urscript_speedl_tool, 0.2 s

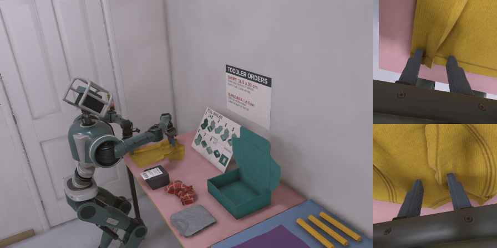R -181 1022 1966, 10 99 5, -50 1 87, 38. L -466 1027 1894, 0 100 1, 51 1 -86, 38. Base. Camera 1055, -3 41 91, 100 8 0

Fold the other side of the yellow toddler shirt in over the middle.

speedl(in_tool([-0.004, -0.009, -0.016, 0.00, 0.00, 0.00]), a=5) # right
rq_move(167) # right
speedl(in_tool([0.001, 0.011, -0.016, 0.00, 0.00, 0.00]), a=5) # left
rq_move(167) # left
set_base([0.000, 0.000, 0.00])
